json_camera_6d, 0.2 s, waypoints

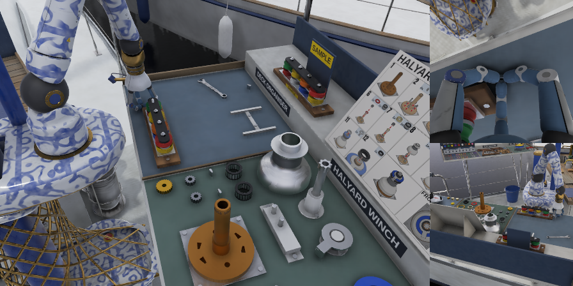R -271 -134 1238, -1 75 66, 55 -55 63, 9, tips 0 -12 132, 11 6 132, -11 6 132. Base. Camera 1577, 1 -75 -66
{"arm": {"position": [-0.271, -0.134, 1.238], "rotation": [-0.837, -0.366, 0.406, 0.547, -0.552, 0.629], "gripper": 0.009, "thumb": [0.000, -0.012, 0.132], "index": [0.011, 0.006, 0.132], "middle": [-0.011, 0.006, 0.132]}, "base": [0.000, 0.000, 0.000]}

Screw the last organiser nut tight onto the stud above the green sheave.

{"arm": {"position": [-0.271, -0.134, 1.238], "rotation": [-0.839, -0.365, 0.404, 0.545, -0.553, 0.630], "gripper": 0.000, "thumb": [0.000, 0.000, 0.123], "index": [-0.005, -0.003, 0.118], "middle": [0.005, -0.003, 0.118]}, "base": [0.000, 0.000, 0.000]}
